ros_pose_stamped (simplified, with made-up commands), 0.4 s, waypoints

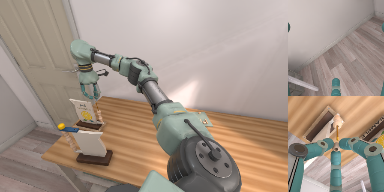R 591 -344 1037, 0 -1 -100, -57 82 0, 12, tips 0 -13 146, 12 7 146, -13 7 146. L 379 488 1233, 97 4 -25, 6 -100 4, 142, tips 0 82 147, 71 -41 147, -71 -41 147. Base. Head -56 33. Camera 75 -73 1372, 47 -70 -54, -83 -56 0
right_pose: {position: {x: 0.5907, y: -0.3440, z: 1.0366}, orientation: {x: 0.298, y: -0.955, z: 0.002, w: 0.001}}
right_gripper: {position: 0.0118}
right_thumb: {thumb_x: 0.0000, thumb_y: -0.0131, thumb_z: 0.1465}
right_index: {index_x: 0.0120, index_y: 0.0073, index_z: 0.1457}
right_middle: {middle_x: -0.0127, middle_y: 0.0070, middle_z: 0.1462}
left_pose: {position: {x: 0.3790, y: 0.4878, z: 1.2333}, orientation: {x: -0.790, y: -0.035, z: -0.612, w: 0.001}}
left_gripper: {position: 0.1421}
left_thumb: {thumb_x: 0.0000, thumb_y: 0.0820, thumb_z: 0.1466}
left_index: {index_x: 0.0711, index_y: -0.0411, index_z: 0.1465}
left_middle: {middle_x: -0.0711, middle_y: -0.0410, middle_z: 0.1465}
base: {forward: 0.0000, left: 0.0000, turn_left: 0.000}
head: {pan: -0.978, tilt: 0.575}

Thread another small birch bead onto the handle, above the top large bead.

right_pose: {position: {x: 0.5888, y: -0.3425, z: 1.0234}, orientation: {x: 0.297, y: -0.955, z: 0.002, w: -0.001}}
right_gripper: {position: 0.0000}
right_thumb: {thumb_x: 0.0000, thumb_y: -0.0117, thumb_z: 0.1459}
right_index: {index_x: 0.0096, index_y: 0.0060, index_z: 0.1444}
right_middle: {middle_x: -0.0104, middle_y: 0.0056, middle_z: 0.1452}
left_pose: {position: {x: 0.3788, y: 0.4878, z: 1.2333}, orientation: {x: -0.790, y: -0.035, z: -0.612, w: 0.001}}
base: {forward: 0.0000, left: -0.0001, turn_left: 0.000}
